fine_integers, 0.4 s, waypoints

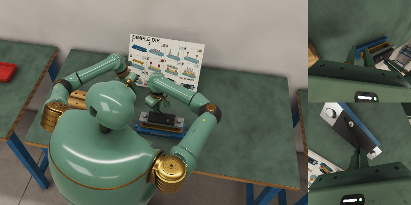R 436 16 158, 0 0 -100, -97 26 0, 6. L 497 173 134, 0 -50 -86, 0 -86 50, 24. Base. Camera -340 -391 1352, 54 29 -79, 48 -88 0
43613,1552,15764,19130,-24898,-27,632,49732,17322,13361,26158,-31,-4,2366,0,0,0

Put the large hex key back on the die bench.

43687,1434,16497,20962,-23393,-27,16,49707,17292,13376,26163,-31,-1,2366,-2,5,1
